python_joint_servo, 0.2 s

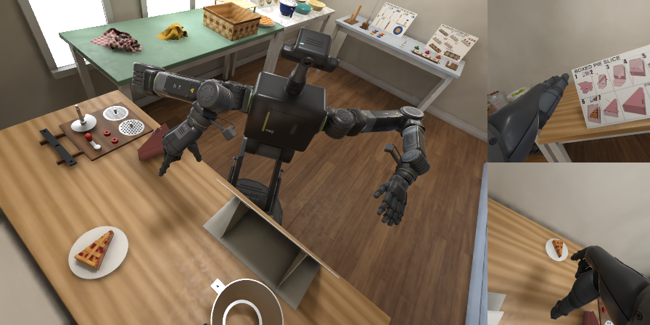R joints 124 54 -86 112 78 -115 93, 450 -287 1123, 0 0 -100, 71 -70 0, 72, tips 15 -12 123, 16 106 124, 6 44 74, -10 40 66, -21 39 59. L joints 85 115 -72 131 129 -29 -11, 363 333 1054, 32 -47 -82, -86 21 -46, 29, tips 55 -104 74, 27 -143 97, 5 -153 102, -18 -145 98, -40 -123 85. Torso joints 239. Base. Camera 867 -125 1676, -66 2 -75, -18 97 18
right.servo_j([2.157, 0.934, -1.497, 1.961, 1.358, -2.011, 1.631])
right.gripper.move(0.072)
right.move_thumb(0.015, -0.012, 0.123)
right.move_index(0.016, 0.106, 0.124)
right.move_middle(0.006, 0.044, 0.074)
right.move_ring(-0.010, 0.040, 0.066)
right.move_little(-0.021, 0.039, 0.059)
left.servo_j([1.478, 2.002, -1.264, 2.292, 2.244, -0.512, -0.197])
left.gripper.move(0.029)
left.move_thumb(0.055, -0.104, 0.074)
left.move_index(0.027, -0.143, 0.097)
left.move_middle(0.005, -0.153, 0.102)
left.move_ring(-0.018, -0.145, 0.098)
left.move_little(-0.040, -0.123, 0.085)
torso.move(0.239)
base.move(0.000, 0.000, 0.000)

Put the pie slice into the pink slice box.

right.servo_j([2.157, 0.944, -1.495, 1.966, 1.358, -2.009, 1.629])
left.servo_j([1.474, 2.005, -1.256, 2.300, 2.237, -0.510, -0.187])
left.gripper.move(0.030)
base.move(0.022, 0.028, 0.064)
